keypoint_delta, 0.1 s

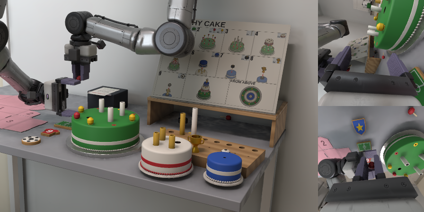R -248 288 1397, 0 100 0, 92 0 -39, 18. L -261 355 1350, 92 0 -39, 0 100 0, 94. Base. Camera 465, 1 26 96, 100 -4 0

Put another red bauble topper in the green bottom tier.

R497491490504500497496500501 L500500500 B500500500
